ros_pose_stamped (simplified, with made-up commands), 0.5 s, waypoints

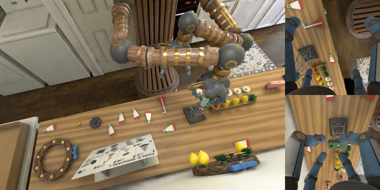R 753 55 1120, 8 1 -100, -72 70 -5, 56, tips 0 -38 179, 37 0 179, 0 37 178, -37 0 179. L 499 -30 1109, -3 -10 -100, -86 -50 7, 195, tips 0 110 179, 110 0 179, 0 -110 179, -110 0 179. Base. Camera 989 -268 1754, -47 2 -88, 20 98 -9
right_pose: {position: {x: 0.7534, y: 0.0550, z: 1.1197}, orientation: {x: -0.390, y: 0.920, z: -0.012, w: 0.036}}
right_gripper: {position: 0.0557}
right_thumb: {thumb_x: 0.0000, thumb_y: -0.0379, thumb_z: 0.1790}
right_index: {index_x: 0.0374, index_y: -0.0001, index_z: 0.1785}
right_middle: {middle_x: -0.0001, middle_y: 0.0374, middle_z: 0.1784}
right_ring: {ring_x: -0.0374, ring_y: 0.0001, ring_z: 0.1791}
left_pose: {position: {x: 0.4995, y: -0.0297, z: 1.1086}, orientation: {x: 0.867, y: -0.495, z: 0.013, w: 0.048}}
left_gripper: {position: 0.1954}
left_thumb: {thumb_x: 0.0000, thumb_y: 0.1098, thumb_z: 0.1788}
left_index: {index_x: 0.1098, index_y: 0.0000, index_z: 0.1788}
left_middle: {middle_x: 0.0000, middle_y: -0.1098, middle_z: 0.1788}
left_ring: {ring_x: -0.1098, ring_y: 0.0000, ring_z: 0.1788}
base: {forward: 0.0000, left: 0.0000, turn_left: 0.000}

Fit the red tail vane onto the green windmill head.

right_pose: {position: {x: 0.8187, y: -0.0936, z: 1.1847}, orientation: {x: -0.385, y: 0.908, z: -0.037, w: 0.162}}
right_gripper: {position: 0.0558}
right_thumb: {thumb_x: 0.0000, thumb_y: -0.0386, thumb_z: 0.1785}
right_index: {index_x: 0.0380, index_y: 0.0000, index_z: 0.1779}
right_middle: {middle_x: 0.0000, middle_y: 0.0376, middle_z: 0.1784}
right_ring: {ring_x: -0.0380, ring_y: 0.0007, ring_z: 0.1782}
left_pose: {position: {x: 0.4995, y: -0.0315, z: 1.1083}, orientation: {x: 0.867, y: -0.495, z: 0.013, w: 0.047}}
base: {forward: 0.0001, left: 0.0000, turn_left: 0.000}
